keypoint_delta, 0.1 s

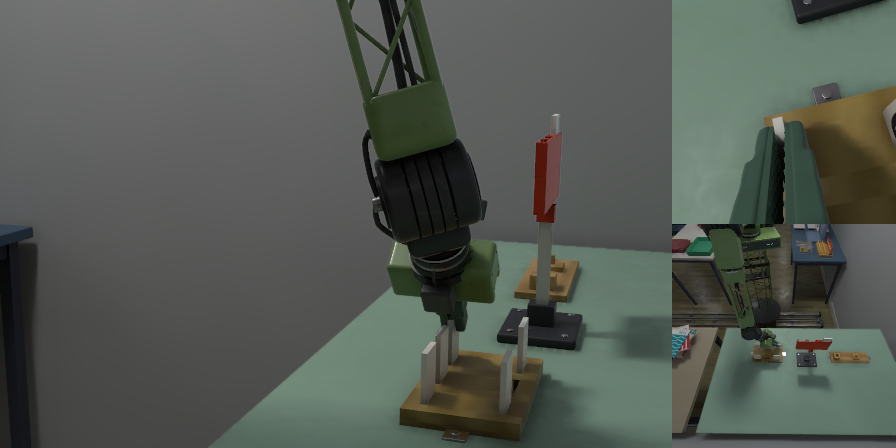R 141 309 1001, 22 76 62, 94 0 -33, 5. Base. Camera 365, 0 18 98, 100 0 0

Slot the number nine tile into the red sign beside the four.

R500495500504500499496500502 B500500500
